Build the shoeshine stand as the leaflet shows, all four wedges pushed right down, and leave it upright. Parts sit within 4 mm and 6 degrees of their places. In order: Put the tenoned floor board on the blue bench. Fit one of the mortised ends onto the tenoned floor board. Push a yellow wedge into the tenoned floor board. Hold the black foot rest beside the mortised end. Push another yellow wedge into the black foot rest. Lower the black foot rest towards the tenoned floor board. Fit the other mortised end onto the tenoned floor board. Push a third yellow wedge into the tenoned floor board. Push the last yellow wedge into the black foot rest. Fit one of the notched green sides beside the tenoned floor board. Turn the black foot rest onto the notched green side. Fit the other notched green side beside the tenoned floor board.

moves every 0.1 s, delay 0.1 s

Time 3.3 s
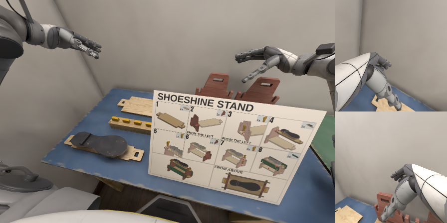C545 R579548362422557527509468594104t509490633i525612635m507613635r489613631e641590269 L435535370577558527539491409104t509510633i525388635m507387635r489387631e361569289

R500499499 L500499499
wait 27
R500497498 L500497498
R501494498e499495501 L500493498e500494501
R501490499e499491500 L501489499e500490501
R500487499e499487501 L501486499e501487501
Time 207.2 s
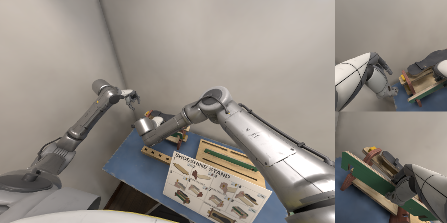C545 R490657365516598508537487592004t516538634i527557636m507558635r489557631e548564321 L453623388522597499460509409026t514478634i516420636m507453580r489457571e391614296

Rt492522492
Rt492522491
Rt492522491i497487494m499496498r500497499
Rt492522491
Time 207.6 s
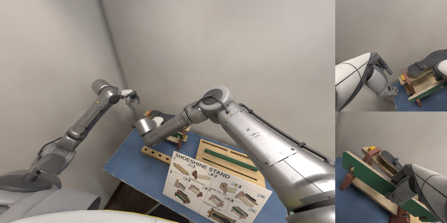C545 R490657365516598508537487592004t516538634i525558636m507558635r489557631e548564321 L453623387522597499460509409026t514479634i516420636m507453580r489457571e391614296

Rt492522492
Rt492522492
Rt492522492r500496498
R501501499502500500500t492522492e499508499
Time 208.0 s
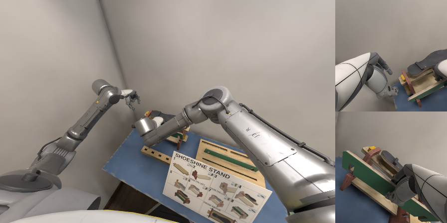C545 R490657365516598508537487592004t516538634i525557636m506558635r488557632e548564321 L453623387522597499460509409026t514479634i516420636m507453580r489457571e391614296

R501503499503499500500t492522492e502513498
R501503499504499500500t492522491e504516497
R502503500504500500500t492522491r501497499e502514497
R501505499t492522491e501514497
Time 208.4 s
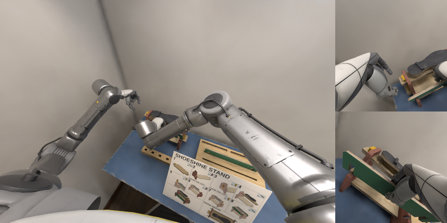C545 R490659365516598512536483592004t516538634i525558636m506558635r488557631e549568320 L453623387522597499460509409026t514479634i516420636m507453580r489457571e391614296

R501504499t492522492e503514497
R501502498t492522492e502511498
R502501498t492522492e502509498
R503501497t492522492
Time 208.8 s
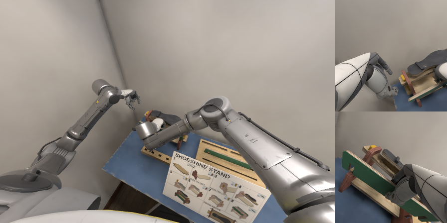C545 R491660365516598513536482591004t516538634i525557636m506558635r489557631e551573319 L453623388522597499460509409026t514478634i516420636m507453580r489457571e391614296

R504500497t492522491
R504500497t492522491
R504501497t492522491
R503504498501500502500t492522492
